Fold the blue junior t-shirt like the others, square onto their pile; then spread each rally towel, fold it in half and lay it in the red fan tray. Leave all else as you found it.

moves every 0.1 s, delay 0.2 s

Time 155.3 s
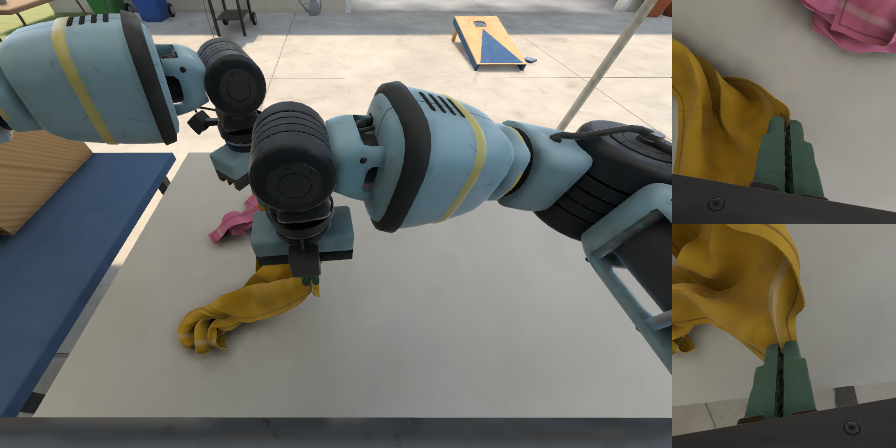C550 R494591298500600500599500511002e570546301 L470590337500600501557500582003e407525294 E500550

R522482509505484498500e521472496 L508482499505494499500
R522482510504484498500e521479495 L508482498505494499500
R521484511504484497500e520488495 L508484498504493500500
R521483513504484497500e518491495 L509483499504493499500
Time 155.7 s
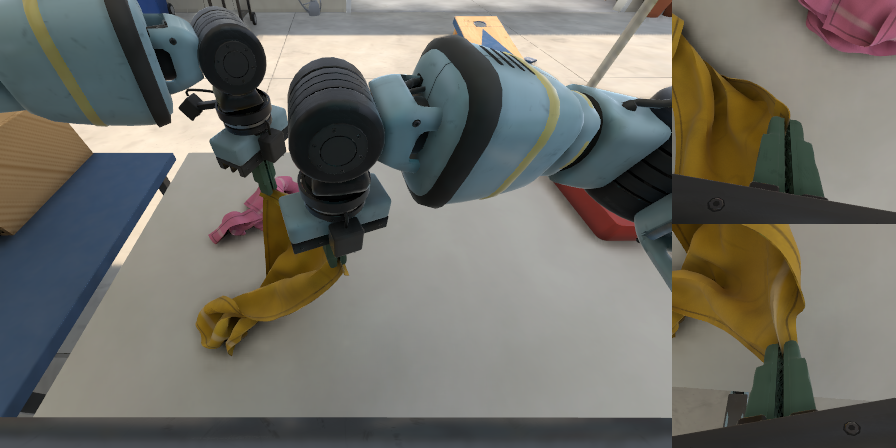C550 R503584301502600505595497532002e580537299 L473583337501600505549495587003e408521293 E500550

R522484513504484497500e519494495 L509485498504493499500
R521484513505484498500e520490493 L509484498505493499500
R521483513505483498500e523478489 L510482499505493499500
R521483514505483498500e523479488 L511482499505493499500
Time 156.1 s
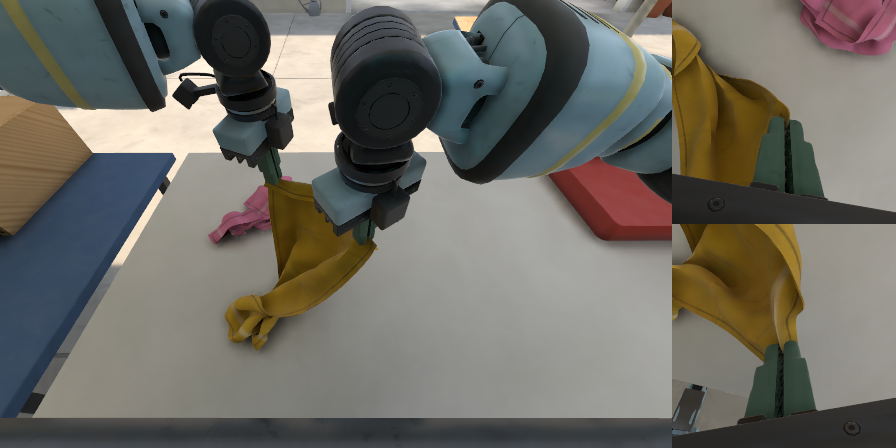C550 R512576306503599511584491553002e588533297 L476576336501599511540489591003e409517292 E500550

R521484515504484498500 L511486498504493499500
R520483516504484498500 L512484499505494499500
R520483516505484497500 L511483500505494499500
R520483517507485496500 L512483502506494499500
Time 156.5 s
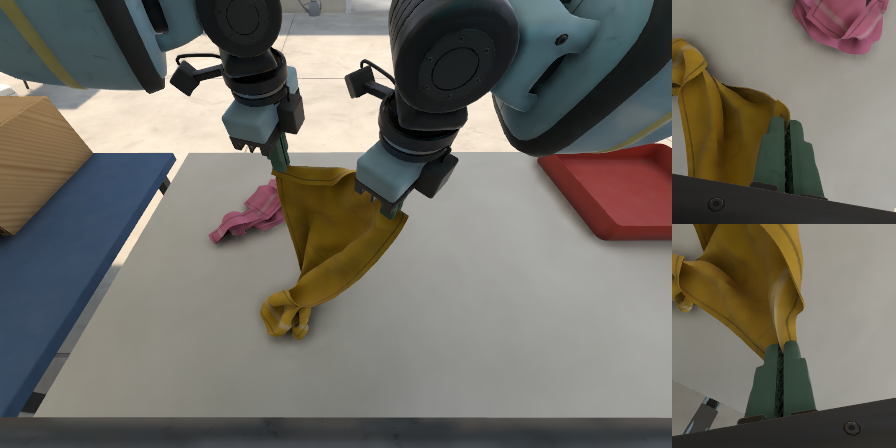C550 R522568313501598520566484573002e597526293 L481568336501598520529481594003e412512291 E500550

R520482518508486495500 L513483503508494498500
R520482520508487494500 L514483504509494498500e509487496
R520482521509487494500 L514482505509495498500e511486496
R520482522509487494500 L515482507509495498500e512488497
